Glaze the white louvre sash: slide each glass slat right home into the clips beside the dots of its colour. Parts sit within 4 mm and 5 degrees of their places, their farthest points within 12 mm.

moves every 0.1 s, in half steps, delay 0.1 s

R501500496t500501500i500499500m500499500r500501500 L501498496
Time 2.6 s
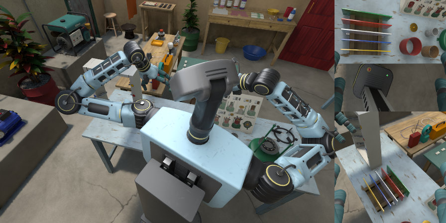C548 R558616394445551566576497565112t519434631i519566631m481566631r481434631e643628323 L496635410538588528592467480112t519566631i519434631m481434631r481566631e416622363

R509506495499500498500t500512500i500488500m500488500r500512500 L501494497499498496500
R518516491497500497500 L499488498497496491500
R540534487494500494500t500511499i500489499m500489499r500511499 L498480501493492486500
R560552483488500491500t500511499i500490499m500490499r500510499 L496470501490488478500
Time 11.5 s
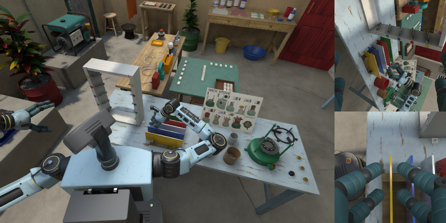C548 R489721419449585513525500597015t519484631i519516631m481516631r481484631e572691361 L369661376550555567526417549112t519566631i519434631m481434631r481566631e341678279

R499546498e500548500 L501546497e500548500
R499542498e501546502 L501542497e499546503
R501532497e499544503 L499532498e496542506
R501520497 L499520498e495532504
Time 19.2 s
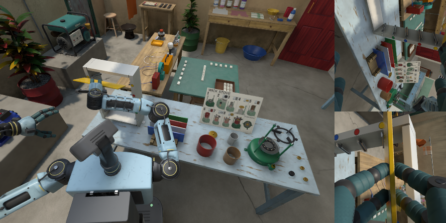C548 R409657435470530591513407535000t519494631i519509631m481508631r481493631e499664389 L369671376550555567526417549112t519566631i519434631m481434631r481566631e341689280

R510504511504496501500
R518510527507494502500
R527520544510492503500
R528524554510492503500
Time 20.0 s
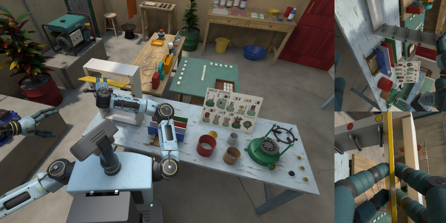C548 R413662444465525590513406531000t519494631i519509631m481508631r481493631e506670392 L369671376550555567526417549112t519566631i519434631m481434631r481566631e341689280

R516520522
R513520525501500497500
R508518529501502496500
R507516531500504494500
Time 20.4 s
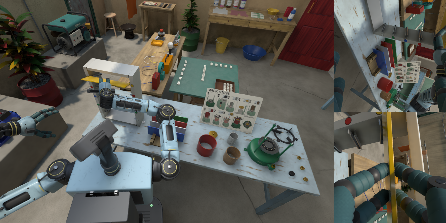C548 R415665448465524591514406530000t519494631i519509631m481508631r481493631e508672393 L368671376550555567526417549112t519566631i519434631m481434631r481566631e341689280

R508518540505506496500
R511522547511508500500
R514526557518510502500
R514528563520510503500
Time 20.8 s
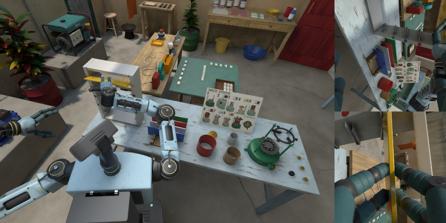C548 R415668455468524592512405529000t519494631i519509631m481508631r481493631e507673393 L369671376550555567526417549112t519566631i519434631m481434631r481566631e341689280

R518532566516508503500e493522505
R520530565511506502500
R519526557
R517520547
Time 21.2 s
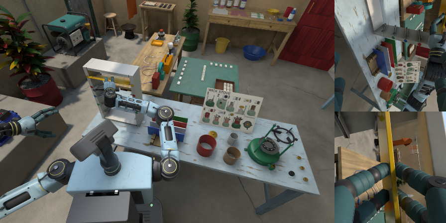C548 R417673465471516595515403521000t519494631i519509631m481508631r481493631e507677394 L369671376550555567526417549112t519566631i519434631m481434631r481566631e341689280

R514516538
R513512529
R512510521
Rt500519489i500466476
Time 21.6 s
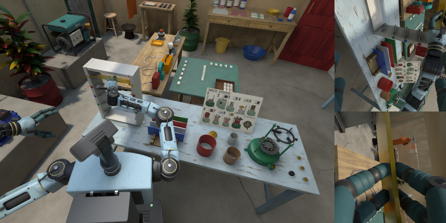C548 R419676471472514595515403519000t519494630i519509631m481508631r481493630e507679395 L369671375550555567526417549112t519566631i519434631m481434631r481566631e341689280

hold
hold
hold
R511510524
R510510528
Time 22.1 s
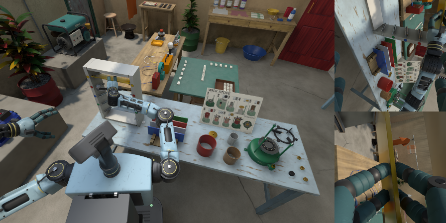C548 R419676471471514595515403519000t519494630i519509631m481508631r481493630e507680395 L369671375550555567526417549112t519566631i519434631m481434631r481566631e341689280

Rt500521488i500467478
R510512528
hold
hold
hold
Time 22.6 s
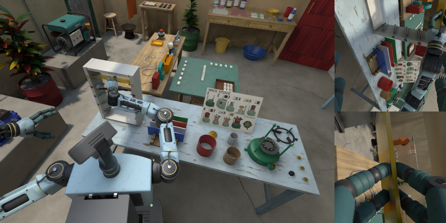C548 R419676471471513595515403518000t519495630i519509631m481508631r481494630e507680395 L368671374550555567526417549112t519566631i519434631m481434631r481566631e341689280

R512510521t500511495i500481491m500482491r500516492
R509506514t500499500i500499500m500499500r500499500
R507502508t500498500i500502500m500502500r500498500
R504498499498502501500t500496500i500504500m500504500r500496500
R496488478t500493500i500506499m500506499r500493500
R490478455t499492500i500505499r500492500e497482497
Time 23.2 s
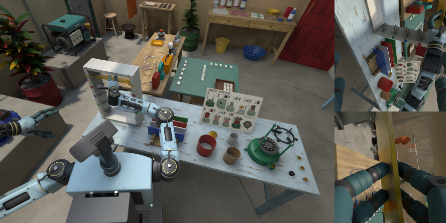C548 R420677472472514595515403519004t519491630i519512632m481511631r481490630e507680395 L369671376550555567526417549112t519566631i519434631m481434631r481566631e341689280

R485466429t499494501r500494501e496472495
R484462410498500501500i500501500r500498501
R496472391492500501500
R515488377484498504500i500499500
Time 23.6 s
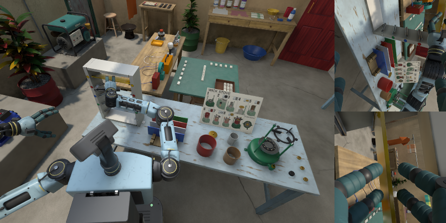C548 R418673464472514595516403519017t518484631i519517631m481516631r481483631e507677394 L369671376550555567526417549112t519566631i519434631m481434631r481566631e341689280

R541512374472498506500t500501500e545494501
R564532379463496509500e566506501
R583552395455496512500e579520501
R596566412451496511500e591534499
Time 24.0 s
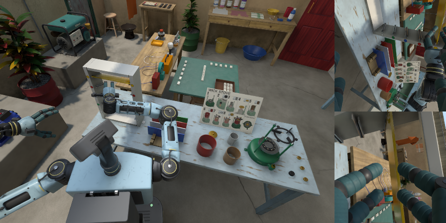C548 R421673446470524593518406530016t518484631i519516631m481516631r481484631e513676394 L369671376550555567526417549112t519566631i519434631m481434631r481566631e341689280

R604576430449498512500e600544493
R610580445447498511500
R613584459447496511500
R612586470447496511500
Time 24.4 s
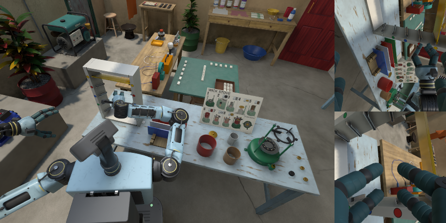C548 R436684434466544583523418552015t518484631i519516631m481516631r481484631e528681394 L369671376550555567526417549112t519566631i519434631m481434631r481566631e341689280

R614590480447496511500
R615590488447496511500
R616590496447496511500
R615590501447496511500e602542429
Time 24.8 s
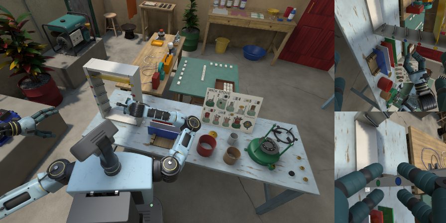C548 R452697430461562568525436573015t518484631i519516631m481516631r481484631e545691388 L369671376550555567526417549112t519566631i519434631m481434631r481566631e341689280

R614590503447496511500
R613590506449496512500
R612588508449496512500
R611588506449496512500
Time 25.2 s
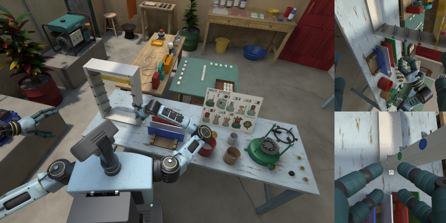C548 R469711431456576548526460588015t518484631i519516631m481516631r481484631e559697377 L369671376550555567526417549112t519566631i519434631m481434631r481566631e341689280

R608586505450496510500
R601582504452498509500
R585568499460498508500
R565552498470498507500
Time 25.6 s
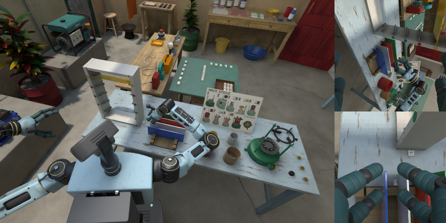C548 R485725431450583526526486596015t518484631i519516631m481516631r481484631e567701368 L369671376550555567526417549112t519566631i519434631m481434631r481566631e341689280

R539532496
R520516497
R508506499496500499500
hold
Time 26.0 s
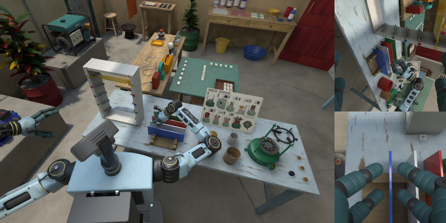C548 R493732431447584515525499597015t518484631i519516631m481516631r481484631e569703365 L369671376550555567526417549112t519566631i519434631m481434631r481566631e341689280

hold
hold
R512508493502500499500
R526518490504502499500
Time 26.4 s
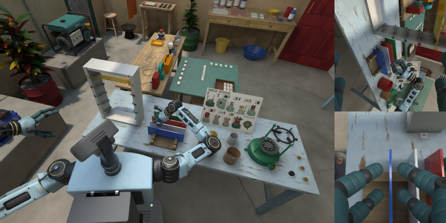C548 R493732431448584513525500597015t518484631i519516631m481516631r481484631e569703365 L369671376550555567526417549112t519566631i519434631m481434631r481566631e341689280

R548534485506504498500
R563546481508504497500
R573556478508504497500
R571560478508504497500
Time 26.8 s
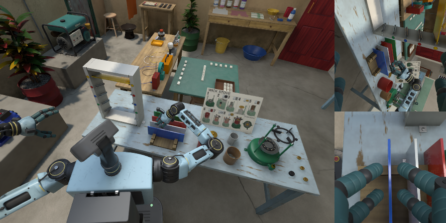C548 R499736430449584516527498596015t518484631i519516631m481516631r481484631e572702360 L369671376550555567526417549112t519566631i519434631m481434631r481566631e341689280

R559564481
R542564487504502499500
R524560491
R513556495
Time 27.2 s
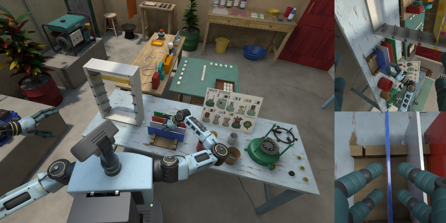C548 R508745427450584520528494596015t518484631i519516631m481516631r481484631e576701352 L369671376550555567526417549112t519566631i519434631m481434631r481566631e341689280

R505548496
R503540497
R501528497
hold
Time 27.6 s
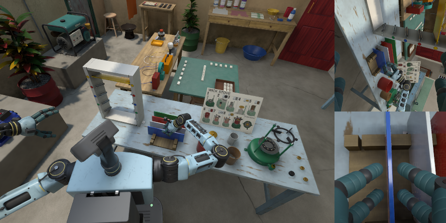C548 R510753427450584520528494596015t518484631i519516631m481516631r481484631e577702350 L369671376550555567526417549112t519566631i519434631m481434631r481566631e341689280

hold
hold
hold
hold
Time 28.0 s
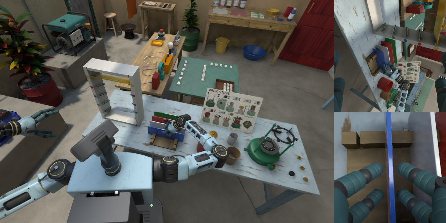C548 R510756427450584520528494596015t518484631i519516631m481516631r481484631e576703350 L369671376550555567526417549112t519566631i519434631m481434631r481566631e341689280

Rt500505500i500495500m500496500r500505500
hold
Rt500505500i500495500m500496500r500505500
Rt500505500i500495500m500496500r500505500
Rt500505500i500495500m500496500r500505500
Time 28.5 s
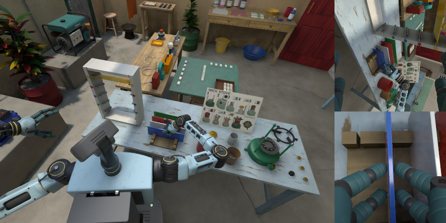C548 R510756427450584520528494596005t518490631i519511631m481512631r481489631e576703350 L369671376550555567526417549112t519566631i519434631m481434631r481566631e341689280

Ri500499500m500496501r500505500
Rt500500499m500498501r500501500
Rt500509495i500485493m500488494r500513493
Rt500517491i500473485m500476486r500524486
Rt500523487i500466477m500468478r500532478
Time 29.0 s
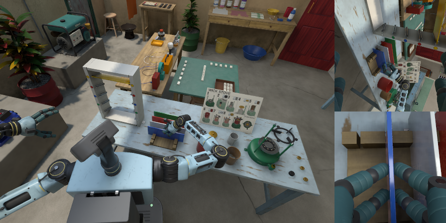C548 R510756427450584520528494596001t518492631i519509631m481509631r481492631e576703350 L369671376550555567526417549112t519566631i519434631m481434631r481566631e341689280

R499490498m500470479
R499474498
R499452498
R499434498
R491414499504500499500
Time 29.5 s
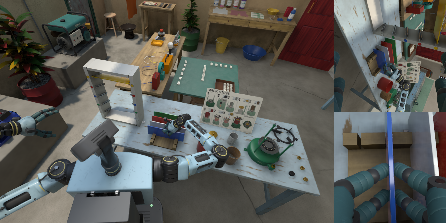C548 R510753427450584520528494596000t518493630i519508631m481508630r481493631e577702350 L369671376550555567526417549112t519566631i519434631m481434631r481566631e341689280

R476400498508500499500
R453390500516500496500e496482518
R428388501523500494500e490486531
R407392502531500493500e479492548
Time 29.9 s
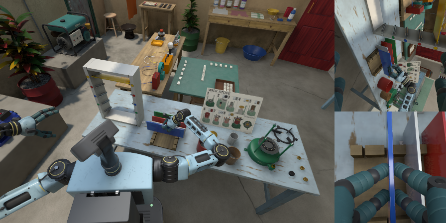C548 R507740427451584523528491595000t518493630i519509631m481508630r481493631e577700351 L369671376550555567526417549112t519566631i519434631m481434631r481566631e341689280

R391400504537500491500e471498562
R380412503541500489500
R372422504543500491500
R365430504545500490500
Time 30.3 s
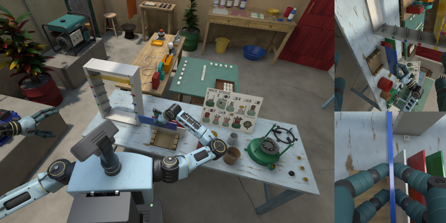C548 R492725428455581537528473592000t518493630i519509631m481508630r481493631e573699359 L369671376550555567526417549112t519566631i519434631m481434631r481566631e341689280

R362438506545500490500
R359444505545500490500
R357452505545500490500
R355456506545500490500e381490594
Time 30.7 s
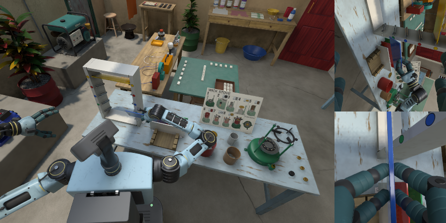C548 R472715430460574555525452584000t518493630i519509631m481508630r481493631e561700375 L369671376550555567526417549112t519566631i519434631m481434631r481566631e341689280

R355460506547500489500e371484585
R355462506547500489500e367478574
R355464504547498489500t500520488m500470479e361478561
R355466506547498489500e356478548
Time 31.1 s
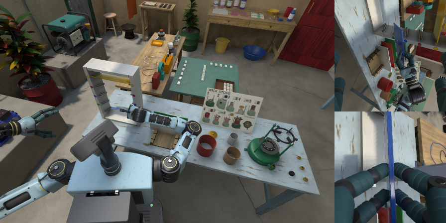C548 R450709432464561570522432570000t518493630i519509631m481508630r481493631e542699389 L369671376550555567526417549112t519566631i519434631m481434631r481566631e341689280

R355466506547498489500e355476536
R360466506545498490500e360468524
R366466506543500491500
R384470504539500490500
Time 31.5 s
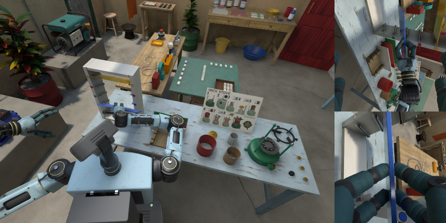C548 R427704434467545583518417552000t518494630i519509631m481508630r481493631e521695395 L369671376550555567526417549112t519566631i519434631m481434631r481566631e341689280

R410476503531500493500
R441482500521498494500
R470490500
hold
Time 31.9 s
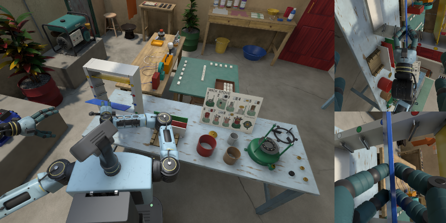C548 R411699435468531590514408537000t518494630i519509631m481508630r481493631e505691395 L368671376550555567526417549112t519566631i519434631m481434631r481566631e341690280

R500498500504500499500
hold
R501498497
hold
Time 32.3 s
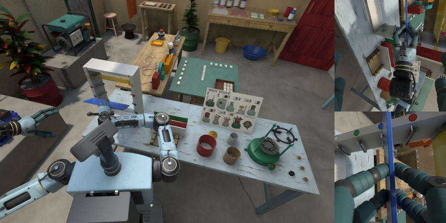C548 R410699435468529590513407535000t518494630i519509631m481508630r481493631e503691395 L369671376550555567526417549112t519566631i519434631m481434631r481566631e341690280

R506500504503498501500
R513508519507496502500
R521516535510494503500
R524524549510492505500e537510503
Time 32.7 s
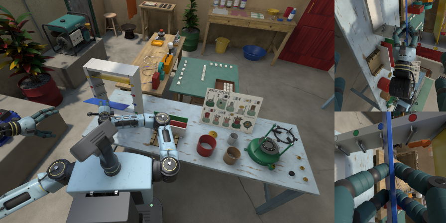C548 R410700436468529590513407534000t518494630i519509631m481508630r481493631e504691395 L369671376550555567526417549112t519566631i519434631m481434631r481566631e341690280

R525526551e535514502
R521526546506496504500t500519489m500469478e526512501
R519524536504500505500
R518522527
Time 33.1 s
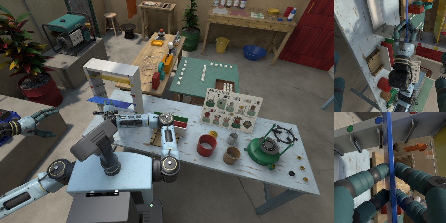C548 R413703443464524590514406531000t518494630i519509631m481508630r481493631e509694396 L369671376550555567526417549112t519566631i519434631m481434631r481566631e341690280

R517520524
R515520522501500497500
R510518526501500496500
R507516530500502494500
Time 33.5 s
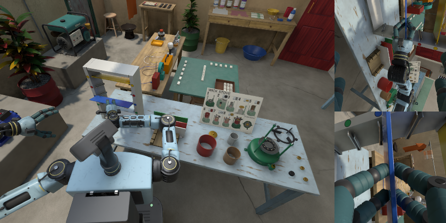C548 R415707448464523590515406530000t518493630i519508631m481508630r481493631e512696396 L369671376550555567526417549112t519566631i519434631m481434631r481566631e341690280

R507516536501506496500
R506518545501508496500
R509522554501510496500e480502499
R514526563
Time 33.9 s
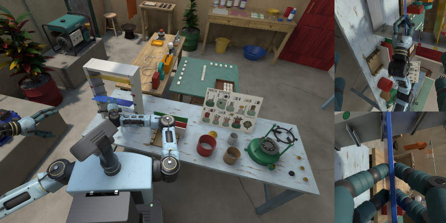C548 R415710453466524591513406530000t518493630i519508631m481508630r481493631e511697395 L369671376550555567526417549112t519566631i519434631m481434631r481566631e341690280

R518528568
R521530569
R521528563500500500500
R519522553
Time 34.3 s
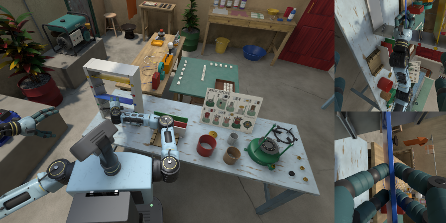C548 R417715464469525592513405530000t518493630i519509631m481508630r481493631e509698395 L369671376550555567526417549112t519566631i519434631m481434631r481566631e341689280

R517518541
R514514531
R511510524
Rt500519490i500467477
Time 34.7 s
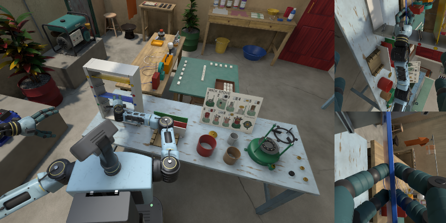C548 R419718470469525592513406530000t518494630i519509631m481508630r481493630e509700395 L369671376550555567526417549112t519566631i519434631m481434631r481566631e341689280

hold
hold
Rt500521488i500467478m500470480
hold
hold
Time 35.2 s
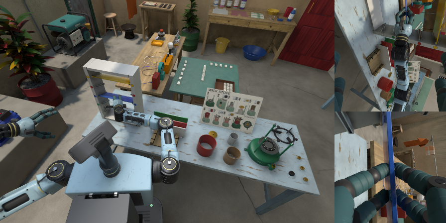C548 R419718471468524592513405530000t518494630i519509631m481508630r481493630e509700395 L368671375550555567526417549112t519566631i519434631m481434631r481566631e341689280

R508506516t500511495i500482491m500484492r500517491
R508504510t499500500i500499500m500499500r500499500e498490501
R506500504t500498500i500502500m500502500r500498500
R503498497t500496500i500504500m500504500r500496500
R497488480t500494500i500506500m500506500r500494500
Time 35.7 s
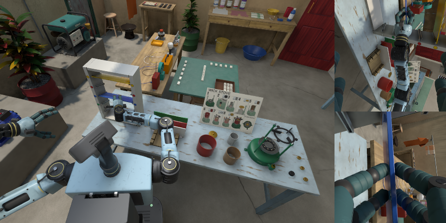C548 R420718471469525592513405530002t518492630i519510632m481510631r481491631e509700395 L369671375550555567526417549112t519566631i519434631m481434631r481566631e341689280

R492478454t500493500i500505500r500493500
R495466423496500501500r500495500
R505462398491500503500r500498500e529484502
R535466387479500506500e556484501
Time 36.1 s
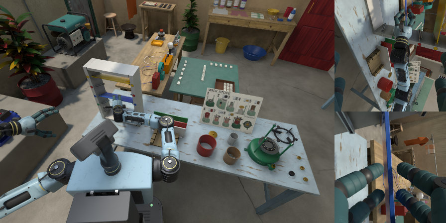C548 R419716467469525592513406530015t518484630i519516631m481515631r481484631e510699395 L369671376550555567526417549112t519566631i519434631m481434631r481566631e341689280

R565476387465498509500e582482498
R593488398455498512500
R611500413449498512500
R620510431447498513500
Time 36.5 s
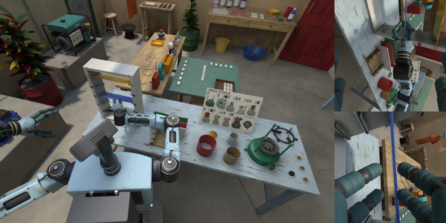C548 R426712450467536587517411543016t518484630i519516631m481516631r481484631e520696395 L369671376550555567526417549112t519566631i519434631m481434631r481566631e341689280

R625518446447498513500e624504461
R629522462447498513500e623504451
R631528474445498514500e622500443
R631532484445498514500e616504434
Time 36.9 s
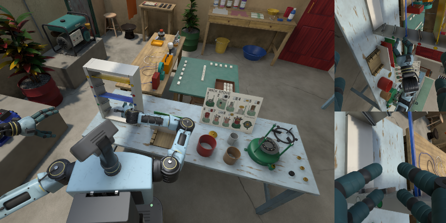C548 R444715441463556574521427565016t518483630i519516631m481516631r481484631e539697390 L369671376550555567526417549112t519566631i519434631m481434631r481566631e341689280

R630534493446498515500e601500433
R628534502446496515500
R629538508446498515500
R628538513446498515500
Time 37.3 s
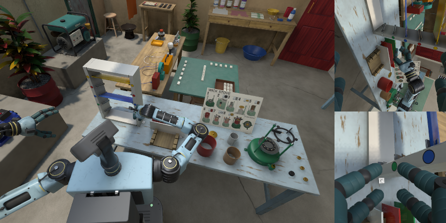C548 R463720439458571556524450583016t518483630i519516631m481516631r481484631e556697381 L369671376550555567526417549112t519566631i519434631m481434631r481566631e341690280

R628538517445498514500
R626538520447498513500
R620538520449496512500
R602532516457498511500
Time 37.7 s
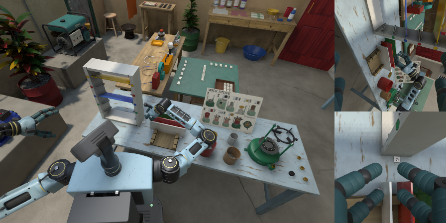C548 R482727441452581533526477594016t518483630i519516631m481516631r481484631e564699373 L369671376550555567526417549112t519566631i519434631m481434631r481566631e340690280

R579526512465498510500
R551514505
hold
R510502498496500499500
